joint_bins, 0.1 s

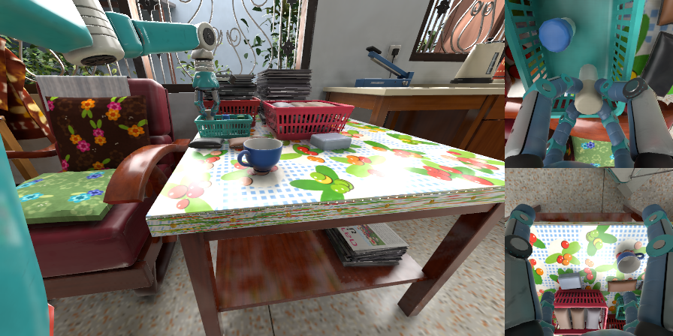R joints 135 34 -78 82 124 -98 -11, 419 5 328, 0 0 -100, 0 100 0, 126, tips 0 -73 123, 72 0 123, 0 72 123, -72 0 123. L joints 66 72 -37 60 79 -100 89, 554 557 89, -1 0 -100, -1 -100 0, 22, tips 0 17 123, 18 0 122, 0 -18 123, -17 0 123. Torso joints 184. Camera 154 56 179, 71 55 -45, 61 -79 0

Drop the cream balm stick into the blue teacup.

128 128 128 128 128 128 128 255 128 128 128 128 128 128 128 128 128 128 128 128 134 130 130 131 129 120 131 14 128 128 128 128 128 128 128 128 128 128 128 128 128
